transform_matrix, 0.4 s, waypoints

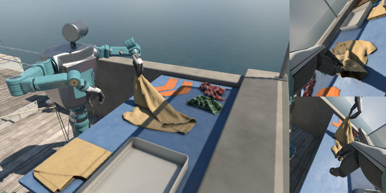R 484 -203 164, 0 0 -100, 28 96 0, 38, tips 15 20 124, 21 73 126, 4 73 125. L 517 193 230, 4 -1 -100, -93 36 -4, 0, tips 14 -37 125, 21 -47 125, 3 -47 125. Base. Camera 1337 -916 752, -51 73 -46, 83 56 -3
right matrix: -0.961 0.276 -0.001 0.484 0.276 0.961 -0.004 -0.203 0.000 -0.004 -1.000 0.164; gripper: 0.038; thumb: 0.015 0.020 0.124; index: 0.021 0.073 0.126; middle: 0.004 0.073 0.125
left matrix: -0.362 -0.931 0.042 0.517 -0.932 0.362 -0.015 0.193 -0.001 -0.044 -0.999 0.230; gripper: 0.000; thumb: 0.014 -0.037 0.125; index: 0.021 -0.047 0.125; middle: 0.003 -0.047 0.125
base: 0.000 0.000 0.000

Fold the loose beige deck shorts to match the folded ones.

right matrix: -0.961 0.276 -0.001 0.484 0.276 0.961 -0.005 -0.203 0.000 -0.005 -1.000 0.164; index: 0.021 0.074 0.125; middle: 0.004 0.074 0.125
left matrix: -0.354 -0.935 0.013 0.522 -0.935 0.354 -0.004 0.253 -0.001 -0.014 -1.000 0.241; thumb: 0.020 -0.073 0.106; index: 0.018 -0.024 0.112; middle: 0.005 -0.036 0.118
